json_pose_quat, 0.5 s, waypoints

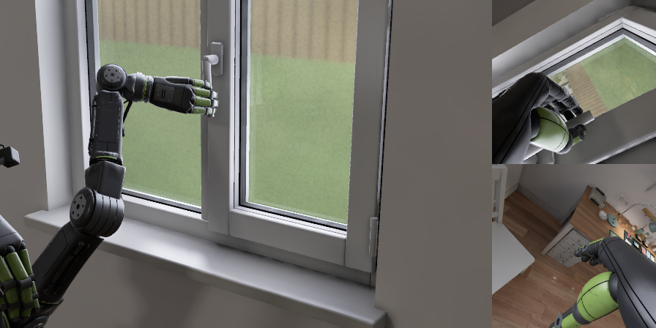R 479 -109 1379, 0 0 -100, 100 0 0, 96, tips 15 -12 123, 21 106 124, 4 106 125, -13 107 122, -28 104 102. L 256 604 1513, 15 96 -24, -99 15 1, 12, tips 15 -33 124, 20 -60 126, 4 -59 126, -13 -59 121, -27 -55 109. Camera 1318 -670 1835, -58 77 -27, 80 60 1
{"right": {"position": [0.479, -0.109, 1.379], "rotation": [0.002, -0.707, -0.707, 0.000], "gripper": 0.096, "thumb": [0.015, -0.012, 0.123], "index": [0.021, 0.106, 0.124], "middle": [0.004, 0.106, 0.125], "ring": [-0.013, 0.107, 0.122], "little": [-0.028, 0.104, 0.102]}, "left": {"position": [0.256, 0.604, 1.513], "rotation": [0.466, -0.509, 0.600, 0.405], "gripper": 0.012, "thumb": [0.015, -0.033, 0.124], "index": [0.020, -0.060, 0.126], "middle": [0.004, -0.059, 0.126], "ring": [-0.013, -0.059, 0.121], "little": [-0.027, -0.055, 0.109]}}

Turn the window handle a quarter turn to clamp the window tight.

{"right": {"position": [0.477, -0.108, 1.379], "rotation": [0.001, -0.707, -0.707, 0.000]}, "left": {"position": [0.235, 0.609, 1.511], "rotation": [0.427, -0.490, 0.624, 0.433], "gripper": 0.000, "thumb": [0.013, -0.046, 0.119], "index": [0.020, -0.046, 0.121], "middle": [0.004, -0.049, 0.122], "ring": [-0.012, -0.057, 0.120], "little": [-0.028, -0.055, 0.109]}}
